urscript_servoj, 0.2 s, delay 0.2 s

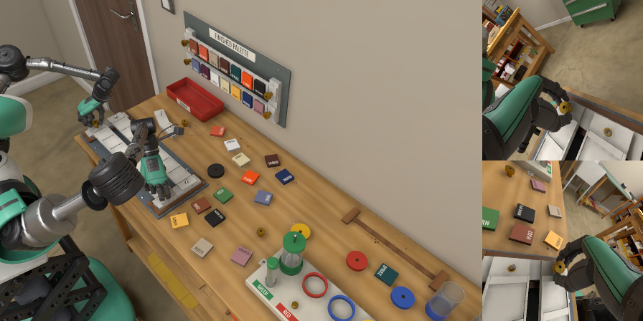R joints 144 33 -133 107 114 -103 172, 448 -226 57, 0 0 -100, -44 -90 0, 19, tips 15 28 125, 24 65 125, 6 60 123, -10 43 56, -22 42 51. L joints 127 40 -115 97 117 -115 -164, 450 227 60, -1 -1 -100, 80 -59 0, 21, tips 15 -28 124, 24 -64 125, 6 -64 125, -10 -43 56, -22 -42 51. Torso joints 163. Base. Camera 110 -972 1042, 46 51 -73, 74 -67 -1
servoj([2.5058, 0.5728, -2.3144, 1.8698, 1.9823, -1.7925, 2.9980]) # right
rq_move(203) # right
set_thumb([0.015, 0.028, 0.125]) # right
set_index([0.024, 0.065, 0.125]) # right
set_middle([0.006, 0.060, 0.123]) # right
set_ring([-0.010, 0.043, 0.056]) # right
set_little([-0.022, 0.042, 0.051]) # right
servoj([2.2157, 0.7009, -2.0006, 1.6918, 2.0457, -2.0105, -2.8601]) # left
rq_move(200) # left
set_thumb([0.015, -0.028, 0.124]) # left
set_index([0.024, -0.064, 0.125]) # left
set_middle([0.006, -0.064, 0.125]) # left
set_ring([-0.010, -0.043, 0.056]) # left
set_little([-0.022, -0.042, 0.051]) # left
set_torso([0.163])
set_base([0.000, 0.000, 0.0000])

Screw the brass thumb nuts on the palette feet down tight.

servoj([2.5794, 0.7046, -2.3001, 2.1377, 1.6257, -1.6938, 2.5586]) # right
rq_move(165) # right
set_thumb([0.015, 0.021, 0.124]) # right
set_index([0.024, 0.072, 0.125]) # right
set_middle([0.006, 0.070, 0.124]) # right
set_ring([-0.010, 0.041, 0.060]) # right
set_little([-0.021, 0.038, 0.054]) # right
servoj([2.2017, 0.7769, -2.0180, 1.5716, 2.3015, -1.8894, -2.3661]) # left
rq_move(164) # left
set_thumb([0.015, -0.022, 0.124]) # left
set_index([0.024, -0.072, 0.125]) # left
set_middle([0.006, -0.071, 0.125]) # left
set_ring([-0.010, -0.041, 0.062]) # left
set_little([-0.021, -0.040, 0.056]) # left
set_base([0.000, 0.000, 0.0004])
